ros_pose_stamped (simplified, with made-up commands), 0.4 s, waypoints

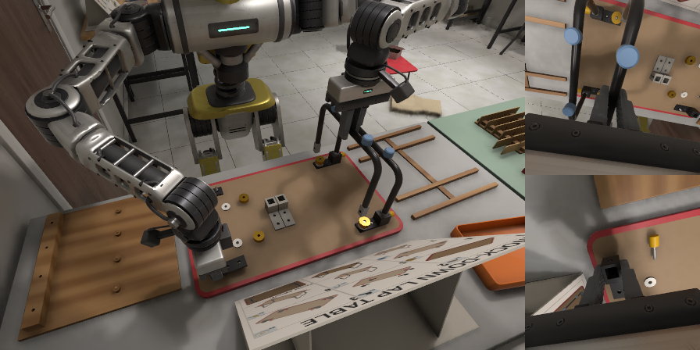R 529 -153 52, 0 3 -100, -100 -7 0, 24. L 395 175 218, 0 0 -100, 6 -100 0, 13. Base. Camera 813 -123 591, -67 17 -72, 27 96 -2
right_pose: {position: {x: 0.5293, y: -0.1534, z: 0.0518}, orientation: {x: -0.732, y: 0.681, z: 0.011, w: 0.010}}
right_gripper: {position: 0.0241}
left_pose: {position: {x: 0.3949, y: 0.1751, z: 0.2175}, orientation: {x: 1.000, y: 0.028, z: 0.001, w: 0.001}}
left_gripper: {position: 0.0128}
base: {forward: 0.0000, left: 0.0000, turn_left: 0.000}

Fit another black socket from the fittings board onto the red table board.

right_pose: {position: {x: 0.5284, y: -0.1526, z: 0.0364}, orientation: {x: -0.731, y: 0.682, z: 0.003, w: 0.001}}
right_gripper: {position: 0.0002}
left_pose: {position: {x: 0.3960, y: 0.1754, z: 0.2174}, orientation: {x: 1.000, y: 0.028, z: 0.000, w: 0.001}}
left_gripper: {position: 0.0000}
base: {forward: 0.0001, left: 0.0001, turn_left: 0.000}
